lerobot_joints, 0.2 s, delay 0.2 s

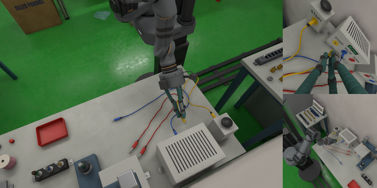R joints -20 -82 47 129 28 -49 101, 155 547 84, 2 72 -69, 2 69 72, 15. Torso joints 820. Base. Camera 425 791 815, -18 -49 -86, -92 40 -4
{"j1.pos": -20.0, "j2.pos": -82.1, "j3.pos": 46.9, "j4.pos": 129.0, "j5.pos": 27.8, "j6.pos": -49.4, "j7.pos": 101.3, "grip.pos": 12, "t1.pos": 820.4, "forward.pos": 0.0, "left.pos": 0.0, "turn_left.pos": 0.0}

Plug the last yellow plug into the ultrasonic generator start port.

{"j1.pos": -21.3, "j2.pos": -78.6, "j3.pos": 49.0, "j4.pos": 124.7, "j5.pos": 22.6, "j6.pos": -46.5, "j7.pos": 100.3, "grip.pos": 0, "t1.pos": 820.4, "forward.pos": 0.1, "left.pos": 0.0, "turn_left.pos": 0.0}
